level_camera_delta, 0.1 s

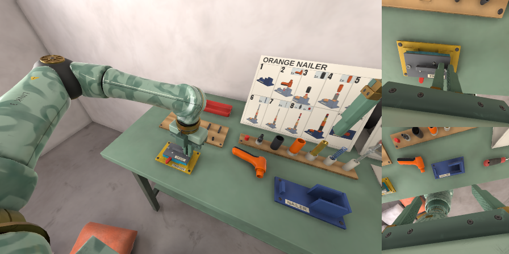R 321 169 154, 0 100 -1, 92 -1 -40, 110. L -9 400 296, -1 100 -1, 84 0 -54, 8. Base. Head 24 43. Camera 448, 0 69 73, 100 0 0

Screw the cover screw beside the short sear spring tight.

R500500500 L501500498500543500497 B500500500
